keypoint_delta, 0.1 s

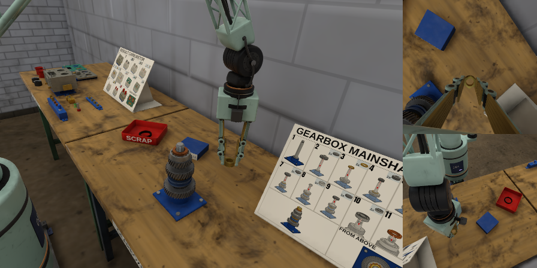R 126 483 689, 1 100 0, 100 -1 -10, 33. Camera 578, 3 50 87, 100 -5 0

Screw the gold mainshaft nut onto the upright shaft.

R501447500531499492465501504
